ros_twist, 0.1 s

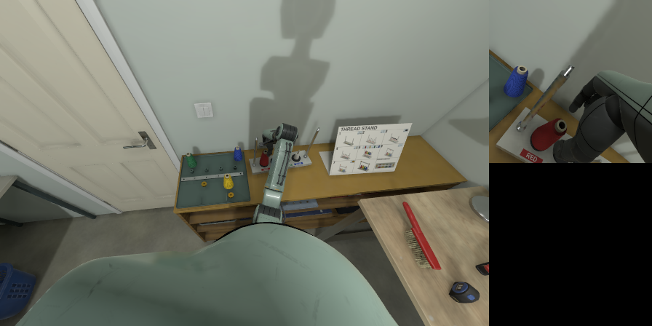R 699 163 181, 1 1 -100, 81 58 2, 38, tips 20 16 149, 20 95 151, 8 52 85, -13 50 73. Base. Head 24 54. Camera 98 30 865, 54 24 -81, 41 -91 0

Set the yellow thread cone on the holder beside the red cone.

twist: {linear: {x: -0.181, y: -0.063, z: 0.050}, angular: {x: -0.02, y: 0.01, z: 0.04}}
gripper: {position: 0.040}
thumb: {thumb_x: -0.001, thumb_y: 0.010, thumb_z: 0.000}
index: {index_x: 0.000, index_y: 0.000, index_z: 0.000}
middle: {middle_x: 0.000, middle_y: 0.000, middle_z: 0.000}
ring: {ring_x: 0.000, ring_y: -0.006, ring_z: 0.011}
cmd_vel: {linear: {x: 0.000, y: 0.000}, angular: {z: 0.00}}
head: {pan: 0.00, tilt: 0.00}
